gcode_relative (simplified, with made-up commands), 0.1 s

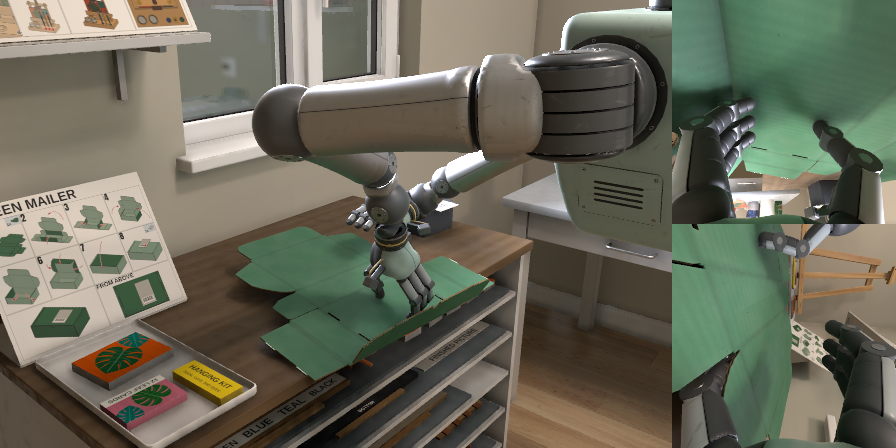R 648 -131 854, 1 98 -20, -8 20 98, 91, tips 0 -55 145, 23 54 147, 0 54 147, -23 54 147. L 483 -37 809, 10 -32 -94, 99 6 9, 67, tips 0 44 145, 23 -41 147, 0 -41 147, -23 -42 147. Base. Camera -194 923 1382, 62 -71 -34, -76 -65 -1

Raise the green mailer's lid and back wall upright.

T1 G91 G1 X-2.7 Y0.4 Z1.1 A0.2 B-2.1 C0.5 S84.6
T1 M100 (thumb) 0.0 5.3 0.0
T1 M100 (index) 0.0 -1.2 0.0
T1 M100 (middle) 0.0 -1.3 0.0
T1 M100 (ring) 0.0 -2.3 0.0
T2 G91 G1 X1.5 Y-0.2 Z-1.9 A-0.1 B2.8 C0.2 S68.3
